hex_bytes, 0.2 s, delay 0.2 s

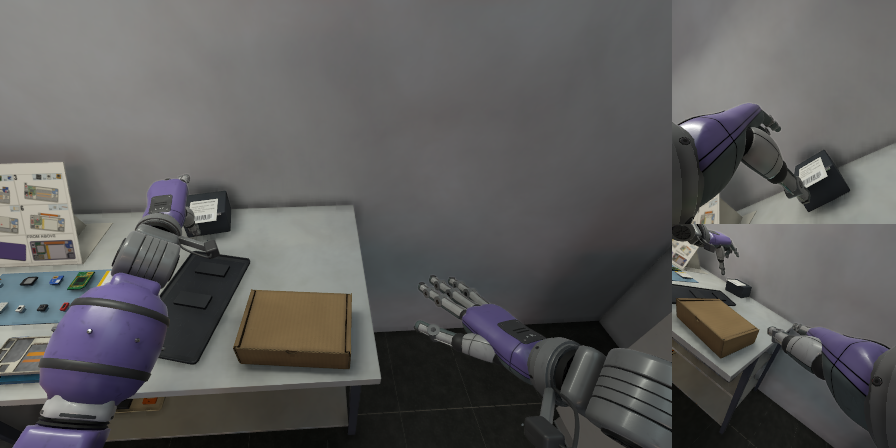R 172 446 225, -22 96 16, -26 -22 94, 49, tips 69 88 87, 34 146 93, 6 157 98, -23 148 93. L -300 396 515, -16 71 69, 16 71 -69, 67, tips 20 7 125, 16 -107 123, 6 -44 81, -10 -41 73. Base. Camera 549, 0 65 76, 100 0 0

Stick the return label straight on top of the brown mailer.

8008008008008008007DD80080080080080080080080080080080080080080080080080080040A8008008008008008008007F37F37FF8007F2800800800
